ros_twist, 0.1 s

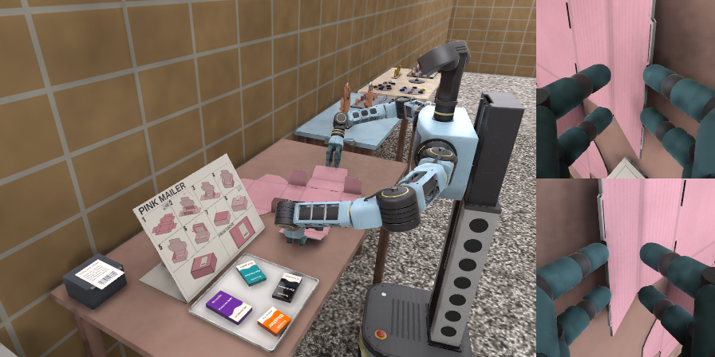R 441 -250 52, 2 70 -71, 2 71 70, 21, tips 19 -19 131, 19 18 131, -19 18 131, -19 -20 131. L 454 299 52, -2 -70 -71, 2 71 -70, 22, tips 19 20 131, 19 -18 131, -19 -18 131, -19 20 131. Base. Camera 220 1323 789, 28 -84 -46, -95 -31 -2

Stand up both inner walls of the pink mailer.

right_twist: {linear: {x: 0.002, y: 0.093, z: 0.134}, angular: {x: -0.51, y: 0.00, z: -0.01}}
right_gripper: {position: 0.018}
right_thumb: {thumb_x: 0.000, thumb_y: 0.010, thumb_z: 0.000}
right_index: {index_x: 0.000, index_y: 0.000, index_z: 0.000}
right_middle: {middle_x: 0.000, middle_y: 0.000, middle_z: 0.000}
right_ring: {ring_x: 0.000, ring_y: 0.013, ring_z: -0.008}
left_twist: {linear: {x: -0.002, y: -0.089, z: 0.134}, angular: {x: 0.51, y: 0.01, z: 0.00}}
left_gripper: {position: 0.019}
left_thumb: {thumb_x: 0.000, thumb_y: 0.000, thumb_z: 0.000}
left_index: {index_x: 0.000, index_y: 0.000, index_z: 0.000}
left_middle: {middle_x: 0.000, middle_y: 0.000, middle_z: 0.000}
left_ring: {ring_x: 0.000, ring_y: 0.000, ring_z: 0.000}
cmd_vel: {linear: {x: 0.000, y: 0.000}, angular: {z: 0.00}}
